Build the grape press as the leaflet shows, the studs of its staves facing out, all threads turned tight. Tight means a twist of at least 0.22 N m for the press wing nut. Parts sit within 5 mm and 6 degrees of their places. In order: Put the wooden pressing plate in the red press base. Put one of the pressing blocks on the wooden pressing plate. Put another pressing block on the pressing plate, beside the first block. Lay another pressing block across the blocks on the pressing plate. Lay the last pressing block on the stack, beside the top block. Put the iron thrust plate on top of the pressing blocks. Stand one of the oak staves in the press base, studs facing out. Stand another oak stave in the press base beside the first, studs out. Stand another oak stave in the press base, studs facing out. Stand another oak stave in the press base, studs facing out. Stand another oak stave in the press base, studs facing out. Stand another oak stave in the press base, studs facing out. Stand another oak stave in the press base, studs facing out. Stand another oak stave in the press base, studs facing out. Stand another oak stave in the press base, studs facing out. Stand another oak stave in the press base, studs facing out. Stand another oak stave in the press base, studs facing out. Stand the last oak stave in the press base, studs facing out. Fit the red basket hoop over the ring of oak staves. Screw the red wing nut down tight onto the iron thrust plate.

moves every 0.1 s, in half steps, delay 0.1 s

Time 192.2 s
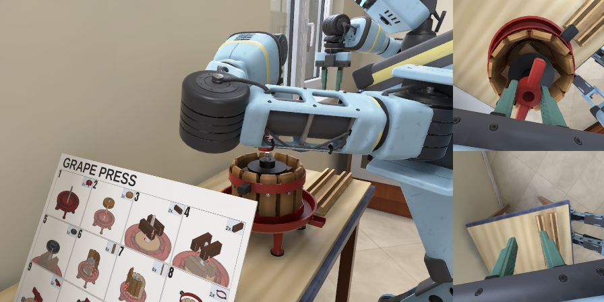C518 R594540543500600499584499446038e665512560 L525559433500600499600500494036e499523364

L507510502
L501510499501504501500e501500499
L499506499500526500500e501498499
L500502500499554501500
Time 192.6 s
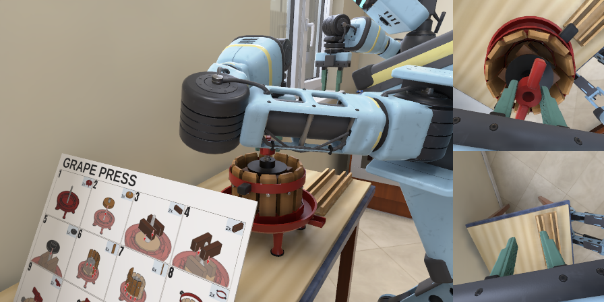C518 R594541543500600498584499446038e665512560 L526561434498600500599502489036e499524365

L500500500497580503500
L500500500499598501500
L500500500499606501500e499508501
L500500500499608501500
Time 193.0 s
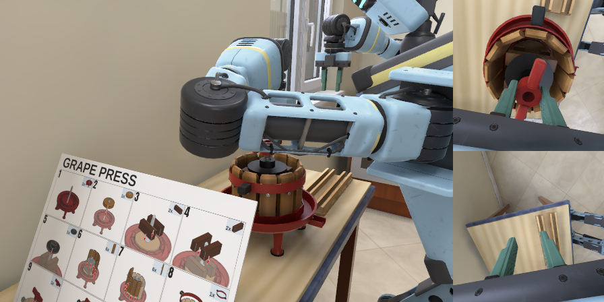C518 R594540543500600499584499446038e665513560 L526561434498600499573501432036e498526366

L500500500499608501500e502490496
L500500500499606501500
L500500500497606500500e500500500
L500500500497608500500
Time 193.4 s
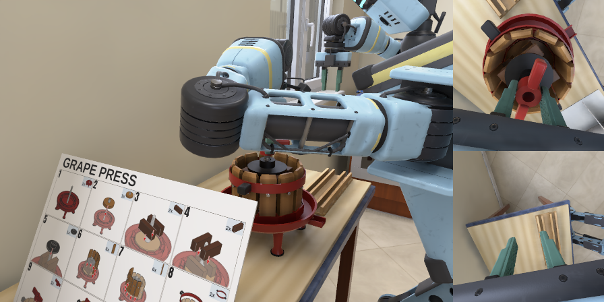C518 R594540543500600498584499446038e665512560 L526561434497600501500501400036e499525365

L500500500497608500500
L500500500496608501500e499504501
L500500500496608501500e501486499
L500500500496604501500
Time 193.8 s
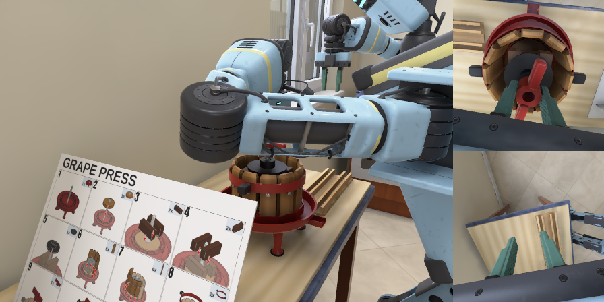C518 R594540543500600499584499446038e665512560 L526561434498600502427500432036e498527365

L500500500496590501500e498502504
L500502500497568503516
L500500500498538504500
L500500500
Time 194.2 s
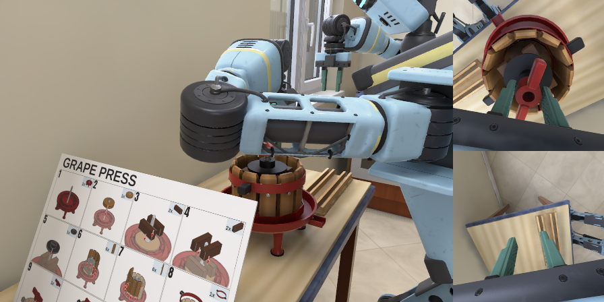C518 R594540543500600498584499446038e665513560 L526561434498600501401499486048e499527365

hold
L500498500
L500484500
L500468500
